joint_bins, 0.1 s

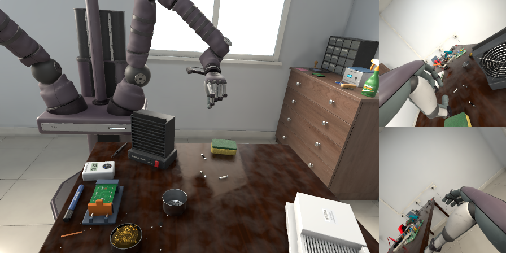R joints 3 26 -26 128 -47 -69 90, 634 -290 178, 56 82 -13, 83 -56 10, 114, tips 15 -24 137, 21 109 141, 4 109 141, -13 110 136, -28 111 118. L joints 108 -18 35 125 81 65 -125, 353 482 168, 45 0 -89, -89 6 -45, 11, tips 16 -23 121, 16 -61 122, 7 -35 80, -8 -32 70, -22 -32 63. Torso joints 392. Camera 1174 310 486, -90 11 -42, 9 99 6

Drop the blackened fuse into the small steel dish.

128 128 128 128 128 128 128 255 128 128 128 128 128 128 128 128 128 128 128 128 128 128 128 126 134 133 124 116 124 125 23 128 128 128 128 128 128 128 128 128 128 128 128 128 128 128 128
